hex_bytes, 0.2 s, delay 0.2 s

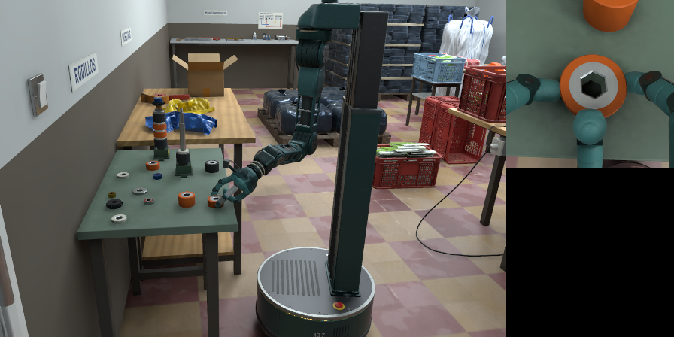R -98 632 1307, -70 71 -8, 19 29 94, 50, tips 0 -36 144, 37 21 154, 19 -11 99. Base. Camera 636, 1 36 93, 100 -2 0

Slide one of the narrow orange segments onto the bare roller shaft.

8347E67C4800800800C3D800800800800800800800800800800800800
